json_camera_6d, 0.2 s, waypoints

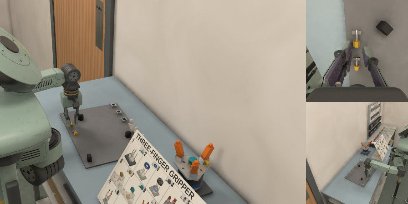R -370 87 1663, -9 85 52, 89 -17 42, 25. Base. Camera 1014, 9 -85 -52
{"arm": {"position": [-0.370, 0.087, 1.663], "rotation": [-0.446, -0.497, 0.744, 0.891, -0.166, 0.423], "gripper": 0.025}, "base": [0.000, 0.000, 0.000]}

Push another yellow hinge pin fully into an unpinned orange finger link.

{"arm": {"position": [-0.372, 0.099, 1.670], "rotation": [-0.446, -0.498, 0.743, 0.891, -0.166, 0.423], "gripper": 0.024}, "base": [0.000, 0.000, 0.000]}
